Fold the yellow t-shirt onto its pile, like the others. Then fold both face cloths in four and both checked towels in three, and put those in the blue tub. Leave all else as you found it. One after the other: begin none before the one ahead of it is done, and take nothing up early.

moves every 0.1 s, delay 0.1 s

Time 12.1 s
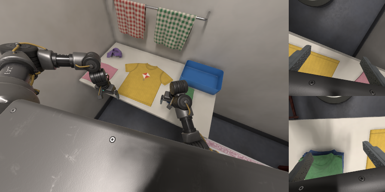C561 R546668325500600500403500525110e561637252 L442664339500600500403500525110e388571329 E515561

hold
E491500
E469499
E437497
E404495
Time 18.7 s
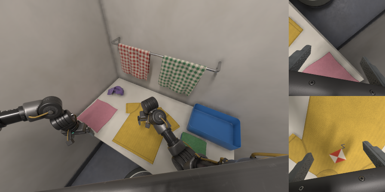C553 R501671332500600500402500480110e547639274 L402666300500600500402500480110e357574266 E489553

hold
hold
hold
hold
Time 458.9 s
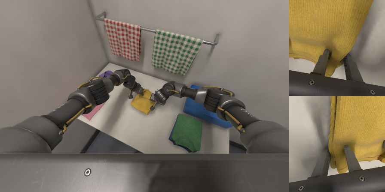C556 R524687362491593536407479531026e586602314 L495686380534593517418521553027e448595319 E500556

R497504502501500502493 L501504500499499499493
R497504503501500503500 L501504499499499499500
R499504502500500502493 L500505500499500499493
R498504502500500502500 L501505500499500498500
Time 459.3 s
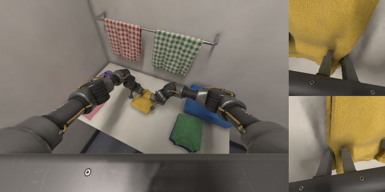C556 R523687362488592538408475531014e587603313 L496686380536592516418523552015e449595319 E500556

R499505501501500502495 L501504499499500498493
R499505501 L502504499499500499500
R499506502500500501495 L501506499499500499495
R499506502500500502495 L502505499499500499495
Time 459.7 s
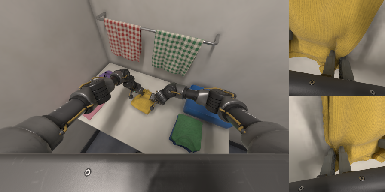C556 R522687363485591539409472531006e588603313 L497686380539591515419526552008e450594319 E500556

R499505501 L502505499499500499500
R500505501500499500500 L502505499499500499500
R500505501 L501504499
R500505501500500500500
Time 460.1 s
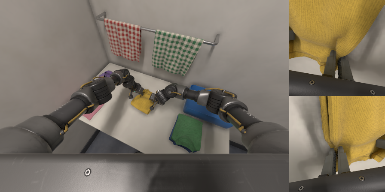C556 R521687363484590539409470530006e589603312 L497686379541590514419528552007e451594319 E500556

hold
L501504500
hold
hold
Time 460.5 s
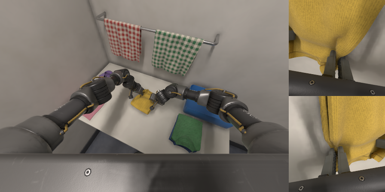C556 R521687363484590540410470531006e589604312 L497686379541590514419528552007e451594319 E500556

hold
R501501500500499499500 L500500499500502500500
R501496499500497500500 L499496498501505500500
R500490498501496500500 L497491498502509500500
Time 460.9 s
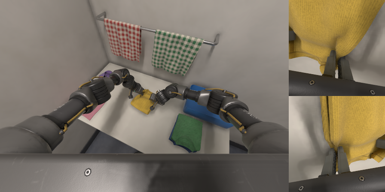C556 R521686362483590540409470529006e590603311 L497685379541590513421528554007e447594319 E500556

R499484496501495500500 L496485497503511499500
R499481494502494501500 L495481495504513498500
R499479493502493501500 L494479494505515498500
R498478493502493501500e512488503 L494479494505516499500
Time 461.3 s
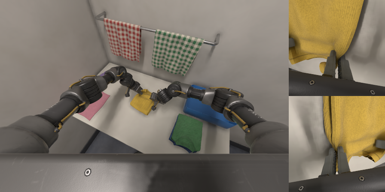C556 R521678360479589540407468520006e595600312 L495678377545589510433526570007e436594320 E500556

R497479493502492501500 L494479494504515499500
R497480492502491499500 L493479494504515499500
R497480491503489498500 L493479493505516499500
R496480489503487497500 L492479492506515499500
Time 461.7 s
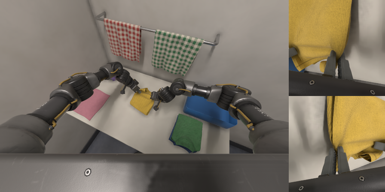C556 R519669357473587541405468506006e599596313 L493669373548588506452521585007e427590320 E500556

R495481488503486495500 L491480491506515500500
R495481488504485495500 L490480491506515500500
R495482487504485495500e501485507 L490480490506515500500
R495482487504485495500 L490480490506515500500
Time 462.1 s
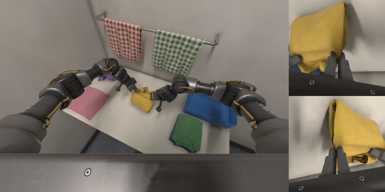C556 R517661352470587540405474484006e600590315 L489661369549587503471513595007e418587320 E500556

R494483487503485495500 L490482490506515500500
R495485487503485495500 L490483490506515500500
R495485487504485494500 L491484490506515500500
R496487488504485494500 L491485491506514501500e485485501
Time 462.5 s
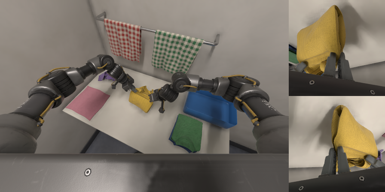C556 R514653347467586539409482462006e600586318 L486653364550586499493505600007e411584320 E500556

R497488489503485494500 L492486491506513501500e486484502
R497488489503485494500 L491487491506514501500
R497489489503485494500 L491488491506514501500
R497491490503486494500 L492490492505512501500
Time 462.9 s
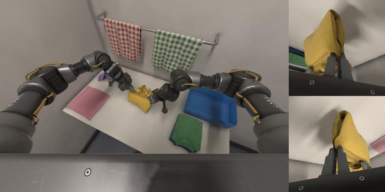C556 R512648342465586536419492442006e598581321 L484648359550587497513496599007e406578320 E500556

R498493490502488495500 L493491494505511501500
R499495492501491496500 L494493496504509501500
R500497495501493497500 L495495497503506501500
R501499497 L496498499502503501500
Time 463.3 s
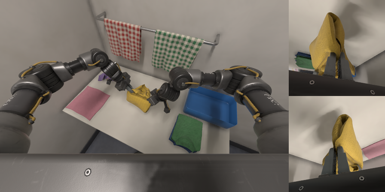C556 R511645340464587534428497431006e597578322 L482645357549587495526491596007e403576320 E500556

R502500498500499498500
hold
hold
hold
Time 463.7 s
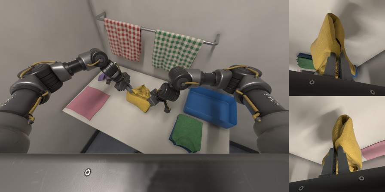C556 R511645339464587535428498430006e597578322 L482645356549587495527491596007e403576320 E500556

hold
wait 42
R502495498500498498500 L498493500502502501500
R501488496500495498500e498485505 L498486498503504501500
R502481494501493497500 L499479496503506501500
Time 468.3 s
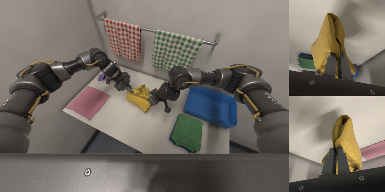C556 R510642339464587534431499428006e596576323 L482642356549587495529489595007e402575320 E500556

R504477492502491496500 L502475494504507501500
R506478492502490495500 L506476493504508501500
R510481493501491496500 L509480492504508501500
R516486492501494497500 L515485491e507487506
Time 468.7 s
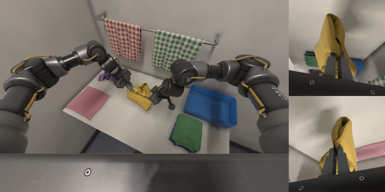C556 R513633336464587532441505419006e598567325 L485633352548587494540484590007e403570321 E500556

R521490490501496498500e516480498 L520488490e510484507
R527492487500497498500e522477495 L525491488e515489508
R531493486500498498500e527483491 L528492486
R534495485500498499500e532491485 L530494485
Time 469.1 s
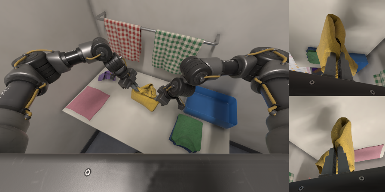C556 R523629331464588532445508417006e607560322 L496629347548588494540484590007e408566324 E500556

R536497484500498499500 L532495485
R534498485500498498500 L531496486
R533498487501498498500 L529496488
R531498488 L528498489500499501500
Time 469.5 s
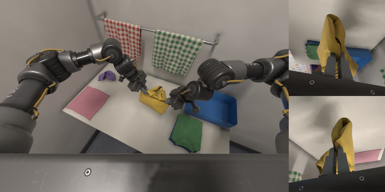C556 R537628326464587532447510415006e621559314 L509627341548587494541484590007e418567327 E500556

R531499489500499498500 L528498490
R532499491500499498500 L528498491501498500500
R532499492501499499500 L528498493501498500500
R532500493501499499500 L529499493
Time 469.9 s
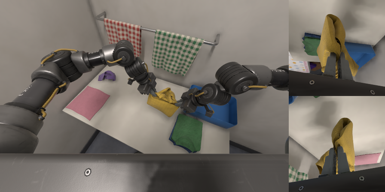C556 R550627322464587533449511415005e635559302 L522627337548587495538484591007e429568328 E500556

R533500493501499498500 L530499493500499501500
R533500493 L529499494500498501500
R533499494500499498500 L529498494501498500500
R533499495501499499500 L530499495501498500500
